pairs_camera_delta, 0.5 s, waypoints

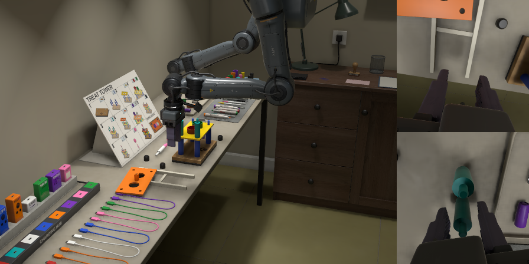R -100 -104 2610, 0 93 38, 7 -37 92, 40. L -87 31 1995, 0 93 37, 33 -35 88, 40. Base. Camera 926, 0 -93 -37

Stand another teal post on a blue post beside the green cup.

R: position x=+0 y=+0 z=+0 rotation rx=+0.0 ry=+0.2 rz=-0.4 grip=-21 | L: position x=+0 y=+0 z=+0 rotation rx=+0.1 ry=+0.0 rz=+0.0 | base forward=+0 left=+0 turn_left=+0.0
